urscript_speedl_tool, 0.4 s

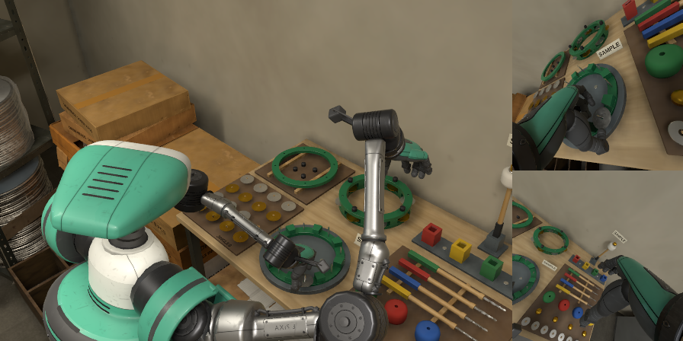R 240 690 856, 0 100 0, 73 0 68, 96, tips 15 -12 123, 21 106 124, 4 106 125, -13 107 122, -28 104 102. L 59 1077 949, 0 100 0, -46 0 -89, 32, tips 15 -15 108, 16 -79 109, 6 -44 74, -10 -41 65, -22 -39 59. Base. Camera 1107, -4 60 80, 100 6 0

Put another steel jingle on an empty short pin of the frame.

speedl(in_tool([0.000, 0.000, 0.000, 0.00, 0.00, 0.00]), a=5) # right
rq_move(0) # right
set_thumb([0.000, 0.000, 0.000]) # right
set_index([0.000, 0.000, 0.000]) # right
set_middle([0.000, 0.000, 0.000]) # right
set_ring([0.000, 0.000, 0.000]) # right
set_little([0.000, 0.000, 0.000]) # right
speedl(in_tool([-0.141, -0.084, -0.083, 0.00, 0.00, 0.00]), a=5) # left
rq_move(170) # left
set_thumb([0.000, 0.000, 0.000]) # left
set_index([0.000, 0.000, 0.000]) # left
set_middle([0.000, 0.000, 0.000]) # left
set_ring([0.000, 0.003, 0.002]) # left
set_little([0.000, 0.000, 0.000]) # left
set_base([0.000, 0.000, 0.000])
